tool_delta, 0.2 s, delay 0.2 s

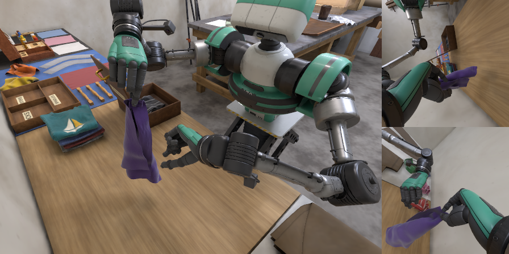R -127 254 412, -15 93 -35, 35 -28 -89, 0, tips 15 38 124, 16 53 125, 6 45 62, -11 43 55, -23 42 51. L -59 397 365, -80 59 1, -1 0 -100, 9, tips 15 -30 124, 15 -66 125, 6 -43 74, -10 -40 66, -21 -39 60. Base. Camera 641, 0 63 78, 100 0 0

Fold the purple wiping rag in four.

R500500500t503521492i504480491m500500500r501500500l500500500 L491495520510497509502t500502500i500500501m500500500r500500500l500500500 B500500500
